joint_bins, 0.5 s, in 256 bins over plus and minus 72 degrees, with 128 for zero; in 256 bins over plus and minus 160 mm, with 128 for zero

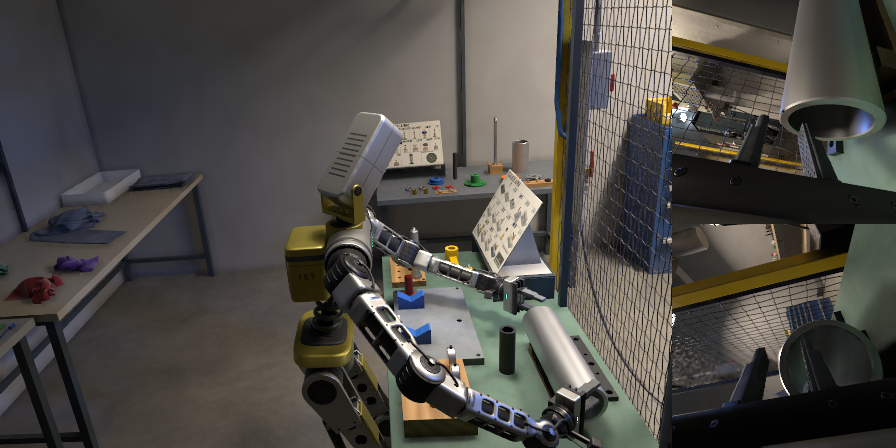R joints 48 51 -75 52 22 49 -43, 608 -330 895, 77 64 0, 0 0 -100, 38. L joints 37 30 -53 68 -16 26 -30, 605 81 897, 63 -77 0, 0 1 -100, 35. Torso joints 425. Base. Camera 146 -1425 1775, -8 93 -35, 99 5 -10

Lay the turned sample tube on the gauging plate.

126 128 131 137 129 120 123 88 128 123 127 128 127 123 127 82 128 128 128 128
